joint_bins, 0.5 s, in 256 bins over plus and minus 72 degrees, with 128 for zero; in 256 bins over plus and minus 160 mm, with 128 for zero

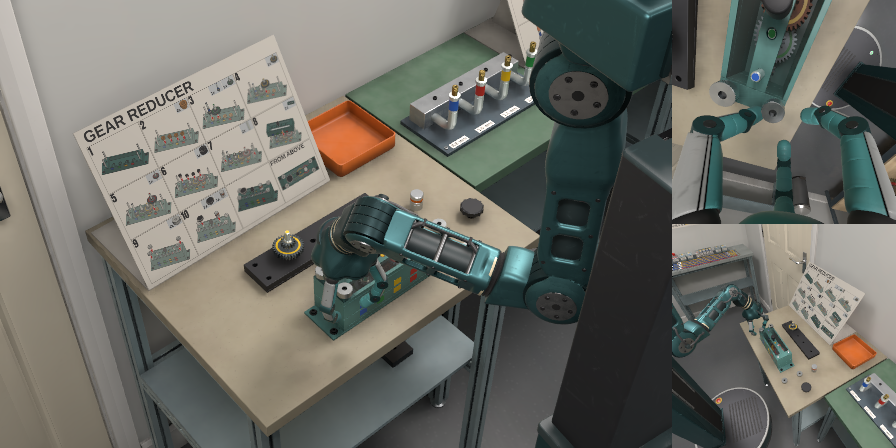R joints -40 -11 115 -26 -73 -139, 331 152 96, 1 0 -100, -100 -1 -1, 48, tips 0 -36 153, 27 16 152, -26 15 153. Torso joints 824. Base. Camera -500 666 1243, 61 -36 -71, -52 -85 -1

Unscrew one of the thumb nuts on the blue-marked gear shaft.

134 120 135 131 132 123 74 128 131 128 128 128 128 128 128 128 128 128 128 128
